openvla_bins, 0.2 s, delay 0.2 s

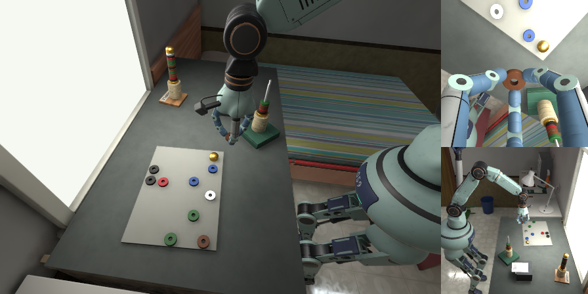R 29 -32 545, -6 68 74, -2 -74 68, 25, tips 0 -20 146, 17 10 146, -18 11 145. Base. Camera 573, 5 -67 -74

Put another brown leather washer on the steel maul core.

147 98 138 127 127 125 18 128 128 128 128 128 128 128 128 128 128 128 128
